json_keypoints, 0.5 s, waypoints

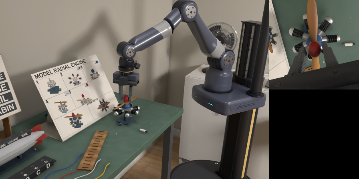R 624 11 119, 0 0 -100, -71 71 0, 35. Base. Camera 1161 1124 625, -43 -83 -35, -89 46 2
{"arm": {"points": [624.4, 10.8, 239.0, 643.7, -8.5, 119.0, 605.1, 30.2, 119.0]}, "base": [0.0, 0.0, 0.000]}

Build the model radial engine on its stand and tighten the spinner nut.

{"arm": {"points": [624.8, 11.5, 239.1, 650.6, 19.7, 119.1, 598.7, 2.7, 119.2]}}
